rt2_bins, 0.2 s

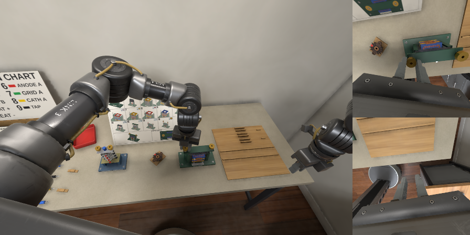R 450 -369 192, 0 0 -100, 41 -91 0, 22. L 496 49 123, -1 0 -100, -5 -100 0, 24. Base. Camera 126 16 738, 65 13 -74, 20 -98 0

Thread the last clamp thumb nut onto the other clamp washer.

0 128 128 128 128 128 128 204 128 128 135 128 128 128 232 128 128 128
